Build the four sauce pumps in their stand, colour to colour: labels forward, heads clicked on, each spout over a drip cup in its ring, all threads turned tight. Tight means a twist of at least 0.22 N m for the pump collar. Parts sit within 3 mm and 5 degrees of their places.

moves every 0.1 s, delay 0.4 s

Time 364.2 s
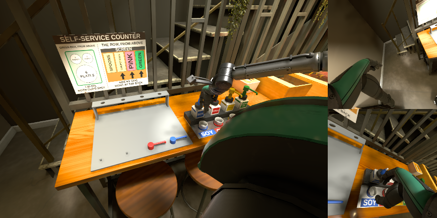C536 R539595380499600499503501600038t515520624i524573625m506573626r490540566l479539559e595512300 L373498219501600500571500430096t515512623i521394624m504394625r487393622l472396602e417502142 E455536

R454515479500482500500
R454515480500482501500
R453515481500482501500
R453515481500482500500
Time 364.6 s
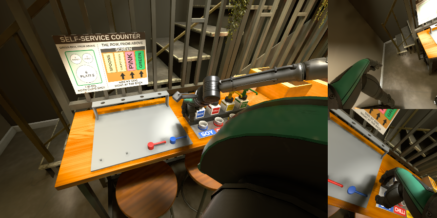C536 R520601369499600499476501597038t515520624i524573625m506573626r490540566l479539559e594516306 L373498219500600500571500430096t515512623i521394624m504394625r487393622l472396602e417502142 E455536

R455516482500482500500
R458517483500483500500
R466516486500487501500
R478513490500492501500
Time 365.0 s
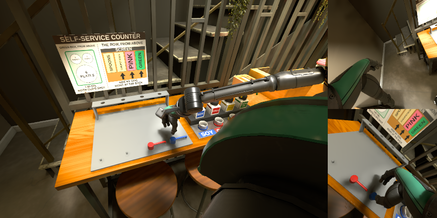C536 R500608361500600499450501587038t515520624i524573625m506573626r490540566l479539559e590525316 L373498219500600500571500430096t515512623i521394624m504394625r487393622l472396602e417502142 E455536

R489509495500496500500
R496504498
hold
hold
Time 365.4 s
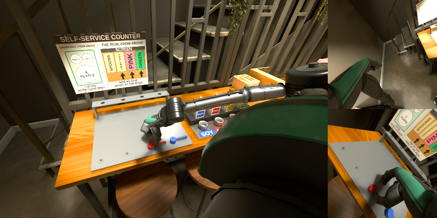C536 R484615354500600499433501574038t515520624i524573625m506573626r490540566l479539559e582539326 L373498219501600500571500430096t515512623i521394624m504394625r487393622l472396602e417502142 E455536

hold
R500506500500500501500
R500512500
R500514500
R500513500t500502500i500498500m500497500
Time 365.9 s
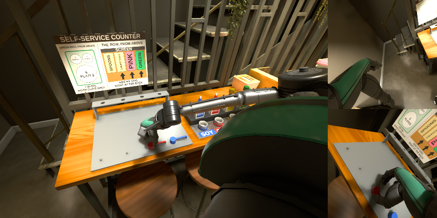C536 R482616353500600499431501572038t515520624i524573625m506573626r490540566l479539559e580542327 L373498219500600500571500430096t515512623i521394624m504394625r487393622l472396602e417502142 E455536

R500511500t500505500i500495500m500495500
R500509500m500495500
Rt500504500i500495500m500495500
Rt500503500i500495500m500495500
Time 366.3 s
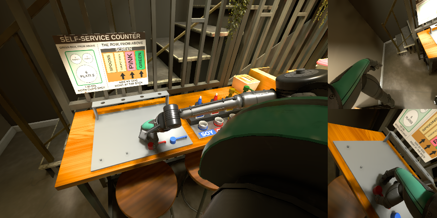C536 R482621353499600499431500572038t515520624i524573625m506573626r490540566l479539559e579544328 L373498219501600500571500430096t515512623i521394624m504394625r487393622l472396602e417502142 E455536

Rt500503500i500495500m500495500
Rt500504500i500495500m500494500
Rt500499500i500495500m500499500
Rt500504499i500498499m500498498
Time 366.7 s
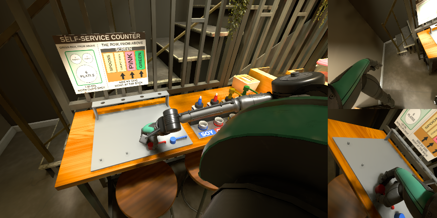C536 R482624353499600499431500572028t515525624i524568625m506568626r490540566l479539559e579545328 L373498219501600500571500430096t515512623i521394624m504394625r487393622l472396602e417502142 E455536

Rt501513497i499495498m500494497r500500498l500500498
R501496499t502520494i498493497m500491496r500500497
R501490500t501515496i499494498m500493498l501500497
R503483501501502501500t501515496i499493498m500492497r500500497
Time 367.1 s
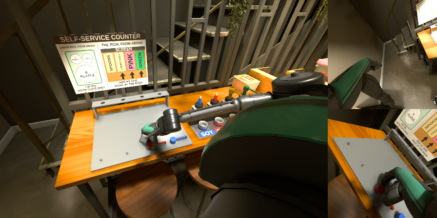C536 R482624353499600499431500572023t515525625i524563626m506564626r490540566l479539559e579545328 L373498219501600500571500430096t515512623i521394624m504394625r487393622l472396602e417502142 E455536

R507478503501505501500i499492498r500500497l501501498
R517477508500510500500l500500498
R527480512499515500500t501515496r500500497l500500498
R534482515499518500500t501516496m500491497l500500498
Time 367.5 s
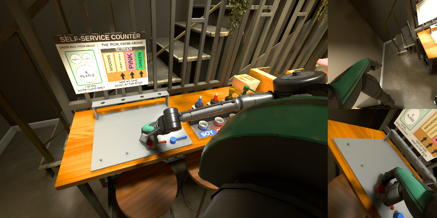C536 R482622353499600499431500572020t516528624i524563625m506563625r490540564l479539557e579544328 L373498219501600500571500430096t515512623i521394624m504394625r487393622l472396602e417502142 E455536

R537483516500518500500i498491497r499500497l500501498
R538485516500518500500t501517495l500501498e514477481
R538486516500519500500m499491496r500501498
R538486517500519500500t501518494l500501499
